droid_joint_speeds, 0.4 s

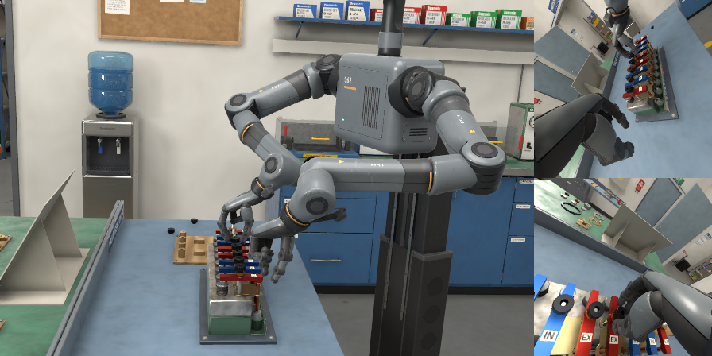R joints 61 32 -94 110 35 -101 142, 467 -32 180, 0 -1 -100, 72 -69 0, 23, tips 16 27 124, 25 67 125, 6 67 124, -14 42 57. L joints 15 65 -24 103 90 -58 -60, 539 300 217, 17 4 -98, -25 97 0, 13, tips 16 -26 123, 25 -67 125, 6 -43 74, -13 -40 67. Torso joints 891. Base. Camera 1129 1417 719, -44 -87 -23, -89 45 5

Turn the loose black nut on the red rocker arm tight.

[0.28, 0.59, -0.53, 0.37, -0.76, 1.28, -1.11, 0.76, 0.000, 0.000, 0.000, 0.000, 0.000, 0.000, 0.000, 0.000, 0.000, 0.000, 0.000, 0.000, 0.00, 0.00, 0.00, 0.00, 0.01, 0.00, -0.01, 0.87, 0.000, 0.000, 0.000, 0.000, 0.000, 0.000, 0.000, 0.000, 0.000, 0.000, 0.000, 0.000, -0.001, 0.000, 0.000, 0.000]
